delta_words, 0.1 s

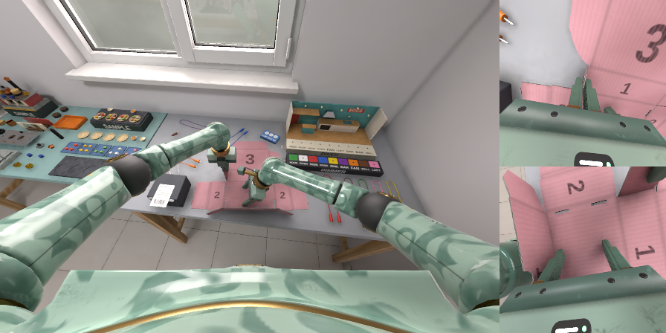R -19 634 307, -47 88 -1, -1 0 100, 70. L -108 607 423, 1 100 1, 100 -1 0, 5. Base. Head 0 54. Camera 652, 0 81 58, 100 0 0

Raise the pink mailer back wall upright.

R down 8 near 2 tipnear 1 close 1 L away 1 tipaway 0 close 1 B500500500 E501500
